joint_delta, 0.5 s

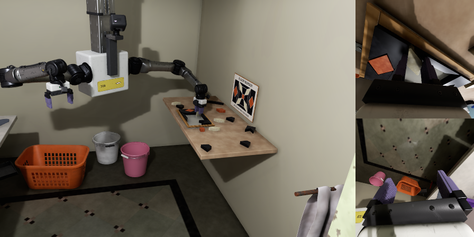R joints 154 84 -134 111 103 -106 27, 378 -492 1130, 0 0 -100, 0 -100 0, 94. L joints 68 78 -84 96 84 -75 100, 447 523 860, 0 -1 -100, 99 -15 0, 33. Torso joints 302. Base. Camera 1683 -1077 1636, -62 68 -39, 72 69 6

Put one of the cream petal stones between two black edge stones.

L500500500501500500500515 B500500500
